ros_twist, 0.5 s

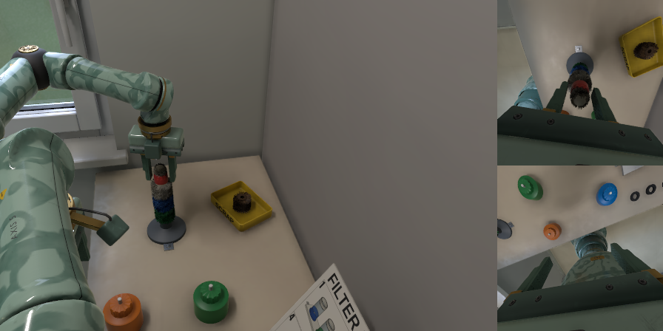R 281 47 301, 0 0 -100, 0 -100 0, 110. L 358 437 185, 0 -1 -100, 99 -14 0, 45. Base. Camera 478 -309 786, 9 79 -61, 100 -8 5

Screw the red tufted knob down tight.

right_twist: {linear: {x: 0.000, y: 0.000, z: 0.000}, angular: {x: 0.00, y: 0.00, z: 0.00}}
right_gripper: {position: 0.110}
left_twist: {linear: {x: 0.001, y: 0.001, z: -0.001}, angular: {x: 0.00, y: 0.00, z: -0.04}}
left_gripper: {position: 0.021}
cmd_vel: {linear: {x: 0.000, y: 0.000}, angular: {z: 0.000}}
